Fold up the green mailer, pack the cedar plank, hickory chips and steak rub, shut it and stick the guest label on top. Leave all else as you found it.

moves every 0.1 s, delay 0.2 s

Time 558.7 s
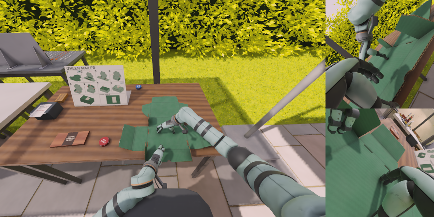C547 R505653342497600502400497508080t512490602i518589604m503590605e573607286 L498646305512593535470537412052t515497604i518432605m503432605e426628225 E500542

L498483528t496487500e503500529
Rt501505501 L498489528t496487500e497498533
L498493523t497488500e496498526
Rm502494501 L498496517t497489500e499498516
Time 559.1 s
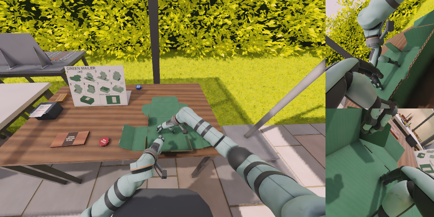C547 R505653342497600502400496508080t512490602i518589604m503590606e573607285 L497638314512593535470537412048t513493604i518432605m503432605e429629235 E500542

Rm501494501 L499498510t498490499e500499508
Lt498492499e500499503
hold
hold
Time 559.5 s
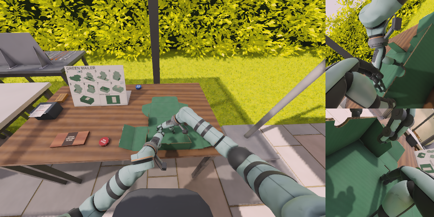C547 R505653342497600501400497508080t513490602i518589604m504590605e573607285 L497636319512593535471537412043t512488605i518432605m503432605e428628242 E500542

hold
Lt498493499
hold
Lt499494499
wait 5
Rm501493502 L500496487t499494499
L499492472t500496500i500503500m500503500
L496481471499502501500t501500500i500505500m500505500
L489472479497506502500t501502500i500505500m500505500e494500494
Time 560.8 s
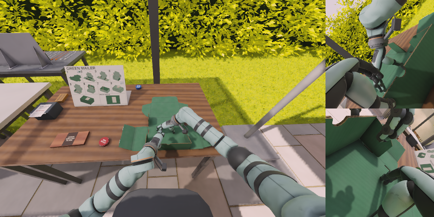C547 R505653342497600501400497508080t513489602i518589604m504590605e573607285 L497636317512593535471537412043t512487604i518432605m503432605e428628240 E500542

L476472496495513503500i500505500m500505500e478495516
L464476512492520504500t500496500i500501500m500501500e461487535
L459477519491523505500t501485498i500506499m500502499e451478545
L460478522492524506500t500496500i500501500m500501500
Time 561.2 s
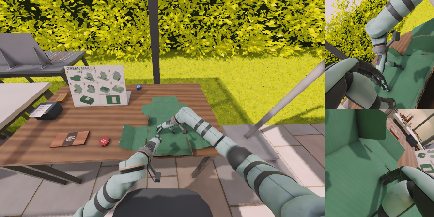C547 R505653342497600501400497508080t513490602i518589604m503590605e573607285 L492626309513594531461533414038t513488604i518437605m503438605e424628238 E500542

L466483528493525506500t500495500i500504500m500503500
L472488536493526506500t501489497i500510498m500506499e465460544
L480494545494527505500t500502500i500499500m500500501e483465544
Rm500494502 L487499551496527505500t499505501i500496501m500498501e500471546
